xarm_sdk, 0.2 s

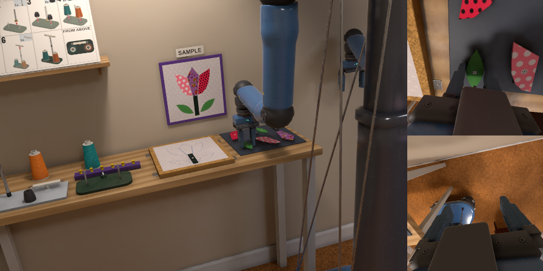R 567 -380 141, 0 0 -100, 0 -100 0, 94. L 437 198 26, 0 0 -100, -5 -100 0, 38. Base. Camera -919 711 614, 91 -22 -35, -28 -96 -10
right.set_servo_cartesian([567.4, -380.2, 141.1, 180.0, 0.0, 0.0])
right.set_gripper_position(850)
left.set_servo_cartesian([437.5, 198.0, 26.1, 179.9, -0.2, -2.9])
left.set_gripper_position(346)
base.move(0.0, 0.0, 0.0)

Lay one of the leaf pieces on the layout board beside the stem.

left.set_servo_cartesian([437.6, 198.0, 26.8, 179.9, -0.2, -2.9])
left.set_gripper_position(300)
